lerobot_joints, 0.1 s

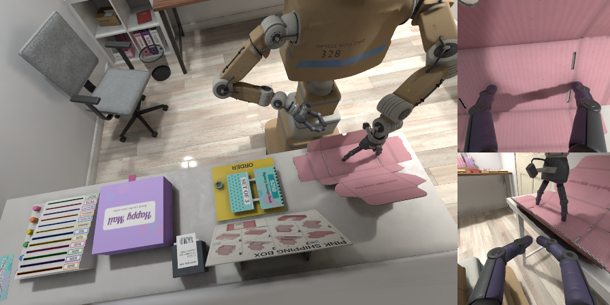R joints 14 57 -82 130 20 -15 115, 273 -87 852, 54 76 -35, 81 -58 0, 5, tips 0 -10 146, 0 12 147. L joints 94 -11 -119 61 -64 12 75, 435 39 816, 6 0 -100, 0 100 0, 126, tips 0 74 146, 0 -73 147. Torso joints 483. Base. Camera 789 -488 1767, -45 -5 -89, 13 98 -12
{"right_j1.pos": 14.0, "right_j2.pos": 56.6, "right_j3.pos": -81.9, "right_j4.pos": 130.3, "right_j5.pos": 20.4, "right_j6.pos": -15.5, "right_j7.pos": 114.7, "right_grip.pos": 4, "right_thumb_x.pos": 0.0, "right_thumb_y.pos": -9.8, "right_thumb_z.pos": 145.7, "right_index_x.pos": 0.0, "right_index_y.pos": 11.9, "right_index_z.pos": 147.4, "left_j1.pos": 93.5, "left_j2.pos": -11.4, "left_j3.pos": -118.8, "left_j4.pos": 60.7, "left_j5.pos": -63.7, "left_j6.pos": 12.2, "left_j7.pos": 75.3, "left_grip.pos": 100, "left_thumb_x.pos": 0.0, "left_thumb_y.pos": 74.1, "left_thumb_z.pos": 146.3, "left_index_x.pos": 0.0, "left_index_y.pos": -73.2, "left_index_z.pos": 147.2, "t1.pos": 482.9, "forward.pos": 0.0, "left.pos": 0.0, "turn_left.pos": 0.0}

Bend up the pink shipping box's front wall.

{"right_j1.pos": 22.8, "right_j2.pos": 69.1, "right_j3.pos": -79.1, "right_j4.pos": 128.3, "right_j5.pos": 7.3, "right_j6.pos": -4.1, "right_j7.pos": 127.8, "right_grip.pos": 2, "right_thumb_x.pos": 0.0, "right_thumb_y.pos": -9.8, "right_thumb_z.pos": 145.7, "right_index_x.pos": 0.0, "right_index_y.pos": 10.0, "right_index_z.pos": 146.1, "left_j1.pos": 92.1, "left_j2.pos": -14.0, "left_j3.pos": -122.5, "left_j4.pos": 51.5, "left_j5.pos": -62.0, "left_j6.pos": 16.3, "left_j7.pos": 69.1, "left_grip.pos": 92, "left_thumb_x.pos": 0.0, "left_thumb_y.pos": 69.2, "left_thumb_z.pos": 148.0, "left_index_x.pos": 0.0, "left_index_y.pos": -67.0, "left_index_z.pos": 149.4, "t1.pos": 482.7, "forward.pos": 0.0, "left.pos": 0.2, "turn_left.pos": 0.0}
